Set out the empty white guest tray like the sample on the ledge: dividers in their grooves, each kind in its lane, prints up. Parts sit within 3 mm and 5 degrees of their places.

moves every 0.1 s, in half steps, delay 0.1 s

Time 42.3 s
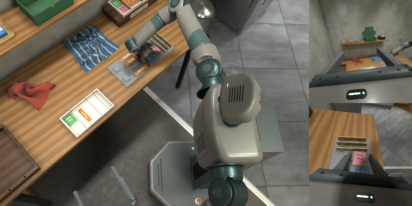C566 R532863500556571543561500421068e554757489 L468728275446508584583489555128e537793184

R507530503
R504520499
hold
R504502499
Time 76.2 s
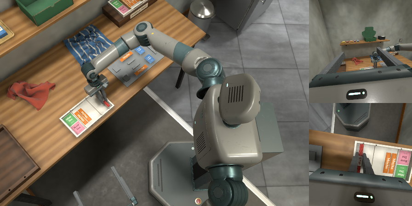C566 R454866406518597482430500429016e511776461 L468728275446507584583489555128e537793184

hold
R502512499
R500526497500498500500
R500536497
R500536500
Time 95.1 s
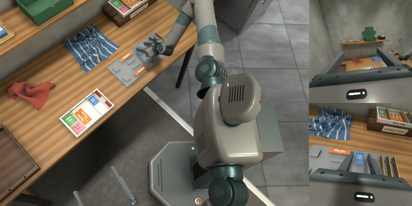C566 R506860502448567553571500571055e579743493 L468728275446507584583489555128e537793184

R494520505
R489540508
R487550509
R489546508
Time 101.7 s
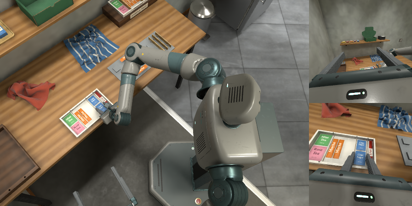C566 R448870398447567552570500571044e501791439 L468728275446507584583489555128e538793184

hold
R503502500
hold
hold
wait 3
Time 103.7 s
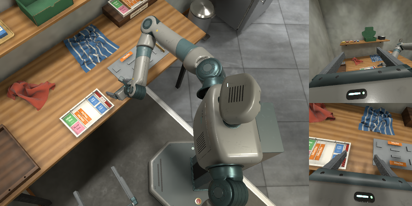C566 R472850424452574547570500571109e523773471 L468728275446507584583489555128e538793184

R602496604504502502500e615452570
R602504604506502505500e612454560
R601508602509500509500
R600516601511500512500
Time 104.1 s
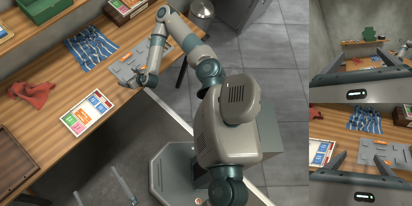C566 R487849440452573548571500571109e541766483 L468728275446507584583489555128e537794184

R596522596514500512500
R585532584513500511500
R573538571511502509500
R551540550507500507500
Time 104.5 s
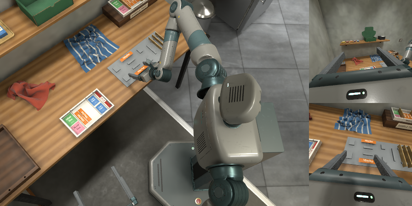C566 R502853456447567552571500571109e557761489 L468728275446507584583489555128e537793184

R533538533
R519528516502500503500
hold
hold
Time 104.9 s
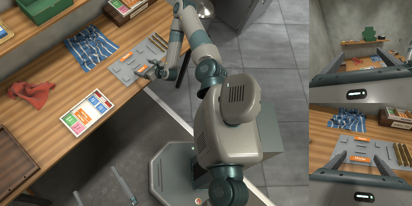C566 R509859463445563555571500571109e560762489 L468728275446507584583489555128e537794184

hold
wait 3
R500498497
hold
hold
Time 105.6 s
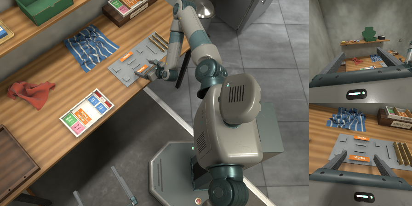C566 R509860463445563555571500571109e560762489 L468728275446507584583489555128e537793184

hold
hold
R495512506
R490528510
R487536512
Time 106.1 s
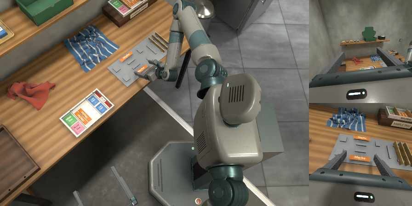C566 R509860463445563555571500571109e560763489 L468728275446507584583489555128e537793184

R488536511
R491532509
R495528506
hold
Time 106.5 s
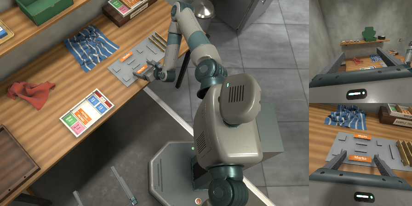C566 R506866465445563555571500571109e557766488 L468728275446508584583489555128e537793184

hold
R502502499
R502500499500500500497
hold
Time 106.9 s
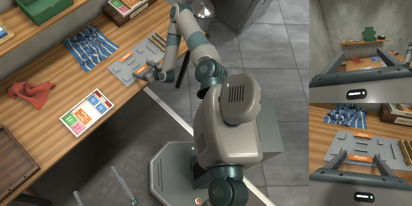C566 R506868465445563555571500571109e557767487 L468728275446507584583489555128e537793184

R503498500500500500497
hold
R503498500500500500497
hold
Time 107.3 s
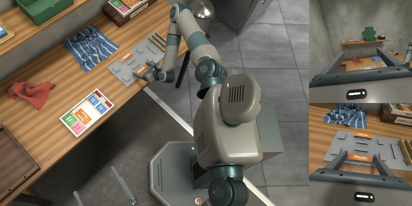C566 R506868465445563555571500571100e557767487 L468728275446507584583489555128e537793184

R502498499500500500497
hold
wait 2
R496474495500498500497
R489448488500492500500
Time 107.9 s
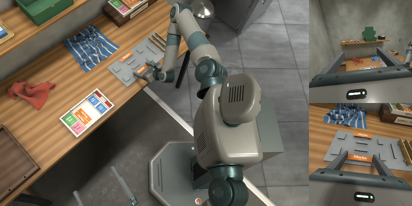C566 R506868465445563555571500571099e557767487 L468728275446507584583489555128e537793184

R468426466500480500500
R446422445501466502500
R425430426501456502500
R416442418501450502500
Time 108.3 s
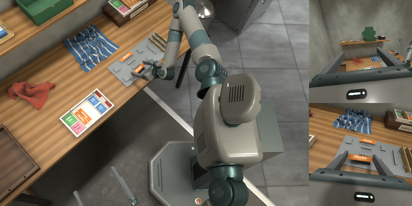C566 R499857458438563546560500580098e560760489 L468728275446507584583489555128e537794184

R412456413500448500500
R411466411498448501500
R411474411498446501500e483490497
R412478413500446503500e475490496
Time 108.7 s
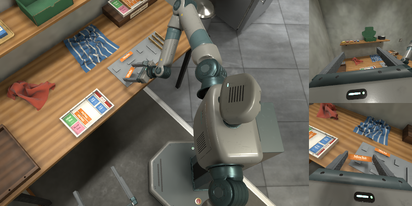C566 R485851444428563527535500594098e559758490 L468728275446507584583489555128e537794184

R414482412500446503500e472492495
R413486410500446500500e467498492
R413492410500448500500
R413494410500446500500
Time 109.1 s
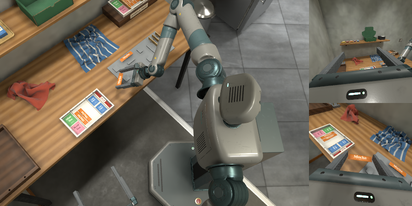C566 R470849430423563505507500600098e554757489 L468728275446507584583489555128e537793184

R414498412498448501500
R414498412498446501500
R414502412498448501500
R414506412500446500500
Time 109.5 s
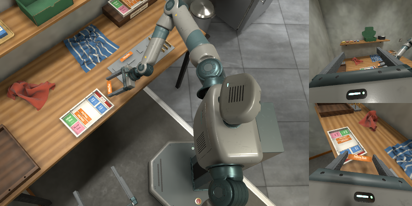C566 R456849417424563483478500598098e547759486 L468728275446507584583489555128e537793184

R414512412500448500500
R417516412500448500500
R417522412498448501500
R419530415498448501500
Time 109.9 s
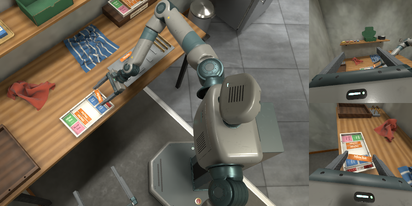C566 R444852404431563465454500589098e537760482 L468728275446508584583489555128e537793184

R425538421500452500500
R436546432500460500500
R455548451500470500500
R472546468500482500500
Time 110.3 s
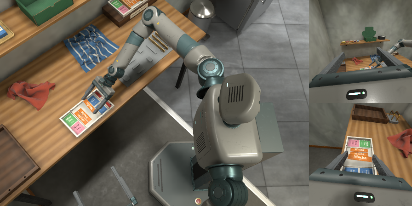C566 R431859391443563447432501573098e519763471 L468728275446508584583489555128e537793184

R488532484
hold
hold
hold
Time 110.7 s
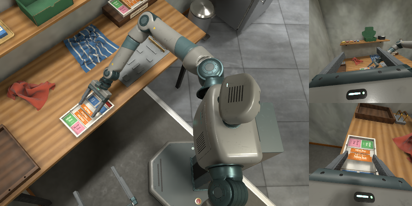C566 R430863389445563445429501570098e517766469 L468728275446507584583489555128e537793184

hold
hold
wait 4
R503514500500498500500
R503528500
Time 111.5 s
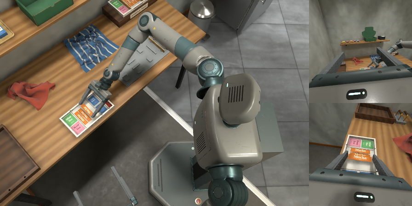C566 R430864389445563445429501570098e517767469 L468728275446507584583489555128e537793184

R503538500501498502500
R501536502
R503526500
R503514500500500500507
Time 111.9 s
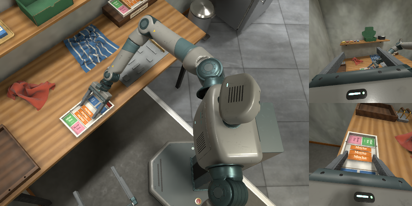C566 R430869389446563444428500570098e517771468 L468728275446507584583489555128e537793184

hold
hold
hold
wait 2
R502476499
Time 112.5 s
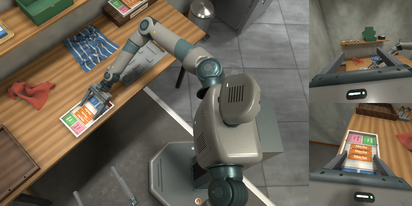C566 R430871390446563444428500570105e518773467 L468728275446507584583489555128e537793184

R503454500
R509430513498508504500
R517420527495518506500
R527422545491530509500
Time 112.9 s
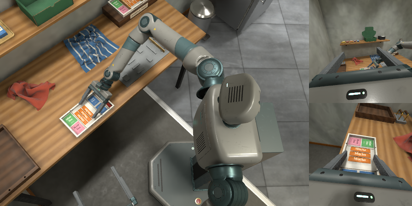C566 R430864390444562445430500571105e518769469 L468728275446507584583489555128e537793184

R534432557489540513500
R538446566491544514500
R540454572492548516504
R539460575492548516500
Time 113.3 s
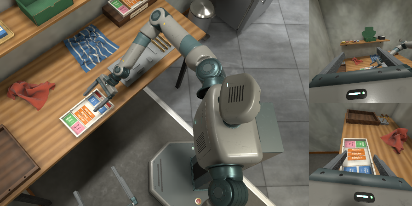C566 R436853400428555457449500586105e536770479 L468728275446507584583489555128e538793184

R542466576493548517500
R541470577493550517500
R543472577494550519500
R546476578496550518500
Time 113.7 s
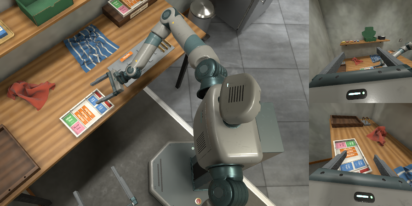C566 R442849412415547477474500596109e548773483 L468728275446507584583489555128e537793184

R548480581497550517500
R551482584498550514500
R553486587499550513500
R554488592500552510500e515504504
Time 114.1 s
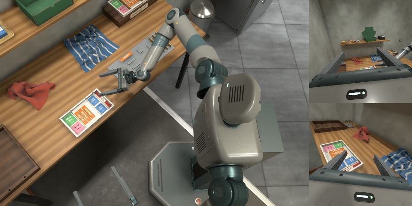C566 R450846426408540500501500600109e554774484 L468728275446507584583489555128e537793184

R557490597501552509500
R562492603502552503500
R568496611500552500500
R572500621499552496500
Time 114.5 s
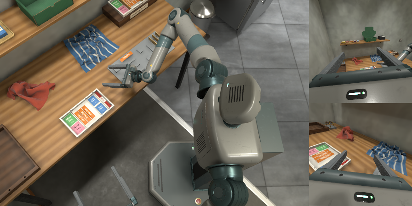C566 R458845439410537523525500597109e556774485 L468728275446507584583489555128e537793184

R574504627497552492500
R578510631495548486500
R578516636493546483500
R580524635488542479500
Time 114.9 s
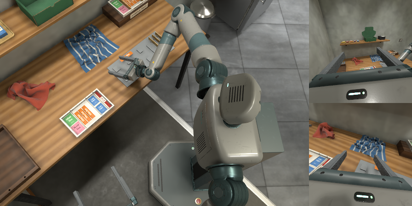C566 R469846459421542545550501587109e560770487 L468728275446507584583489555128e537793184

R578532631485538479500
R569542616484532482500
R557550597486526483500
R542552568489518488500
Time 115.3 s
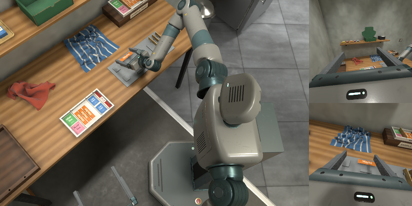C566 R481853481438555556567500574109e566759490 L468728275446507584583489555128e537794184

R526546543493510490500
R515532521496506495500
hold
hold
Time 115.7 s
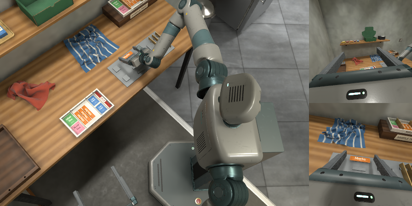C566 R484859487443559557571500571109e566760490 L468728275446508584583489555128e537793184

hold
hold
R498514504
R494530512
R492538513
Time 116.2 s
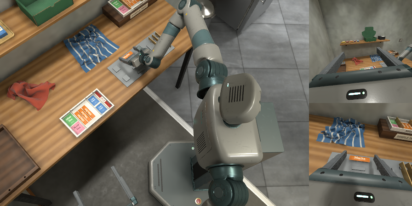C566 R484860487443559557571500570109e566761490 L468728275446507584583489555128e537793184

R492538513
R494532509
R495528506
hold
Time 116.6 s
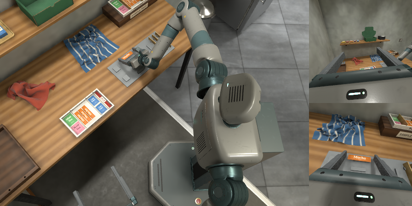C566 R483867489443559557571500571109e564765489 L468728275446508584583489555128e537793184

hold
hold
R503500500500500500497
hold
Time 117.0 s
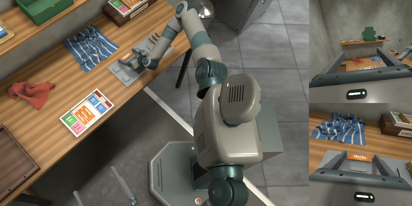C566 R482868490443559557571500571109e564766489 L468728275446507584583489555128e537793184

R502498499500500500497
hold
R502498499500500500497
hold
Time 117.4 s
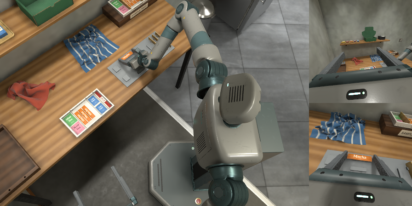C566 R482869490443559557571500571100e564766489 L468728275446507584583489555128e537793184

R502498499500500500497
hold
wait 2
R499474496501498502497
R496448488501494502500
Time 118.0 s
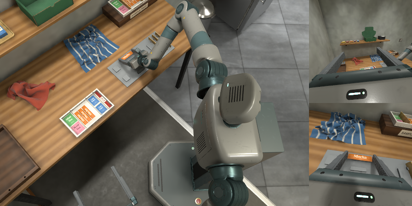C566 R482869490443559557571500571099e564766489 L468728275446507584583489555128e537793184

R484424464504484505500
R471416439505472506500
R460424418506460508500
R454436405507454510500
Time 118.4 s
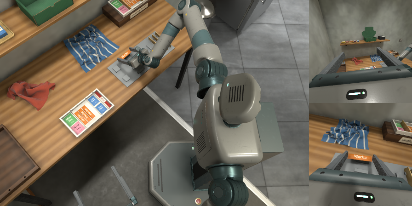C566 R479858484437557552564500577098e566761490 L468728275446507584583489555128e537793184

R452452399507452510500
R451462397505452511500
R451470397504452509500
R450474396503450510500
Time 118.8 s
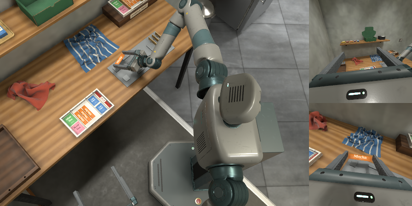C566 R470850467421551534539500592098e566759491 L468728275446507584583489555128e537793184

R451478395501450509500
R451484395500450507500
R451488395501450504500
R451492395500448503500e478512494
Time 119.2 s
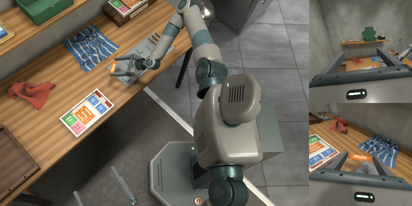C566 R462847450413548512513500599098e565760490 L468728275446507584583489555128e537793184

R451494395500448503500
R451498395500450500500
R451502395500450497500
R451504395501450494500
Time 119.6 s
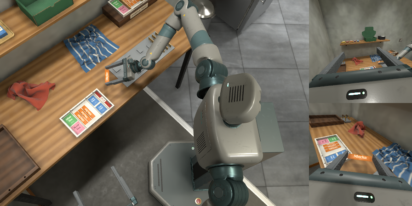C566 R454847434413548488486500599098e561763489 L468728275446507584583489555128e537793184

R451508397501450494500
R451512395503450493500
R452516396501450492500
R452520396503450490500
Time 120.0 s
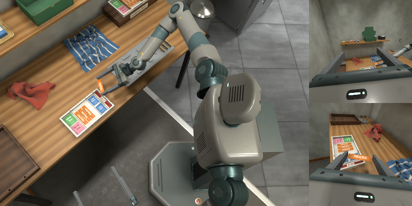C566 R446850417421551465460500592098e553768486 L468728275446507584583489555128e537793184

R452526399504452492500
R453534401506454491500
R458544412507458493500
R466550426507464493500
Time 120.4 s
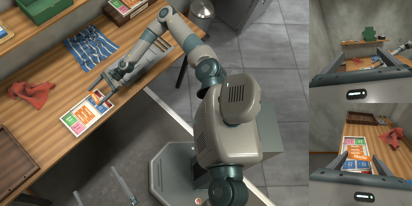C566 R439854403433555450440501580098e541769482 L468728275445508584583489555128e537793184

R478552449505474494500
R488548469
R497534485502492499500
R500518493
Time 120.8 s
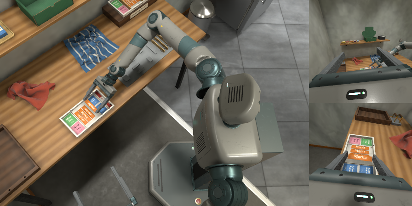C566 R435863395443559442429501571098e528771474 L468728275446507584583489555128e538793184

hold
hold
hold
hold
hold
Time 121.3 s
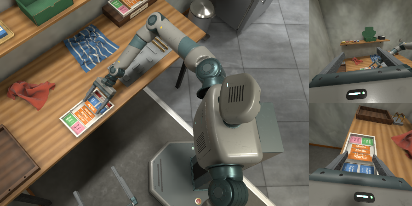C566 R435864395443558442429500570098e527772474 L468728275446507584583489555128e538793184

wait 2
R502512499
R502528499
R502538499
R502536499
